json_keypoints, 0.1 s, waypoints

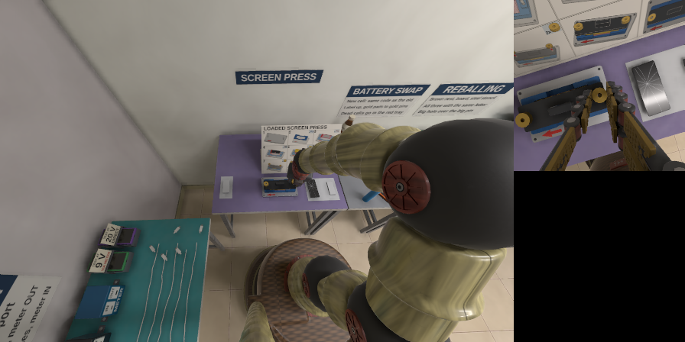R 434 -20 770, 27 -9 -96, -30 -96 0, 22. Camera 42 186 1505, 53 -4 -85, -8 -100 0
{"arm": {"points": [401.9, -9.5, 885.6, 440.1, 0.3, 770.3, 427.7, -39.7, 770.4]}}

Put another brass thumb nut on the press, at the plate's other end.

{"arm": {"points": [401.3, -9.8, 886.2, 438.4, -1.9, 770.8, 427.3, -37.6, 770.8]}}
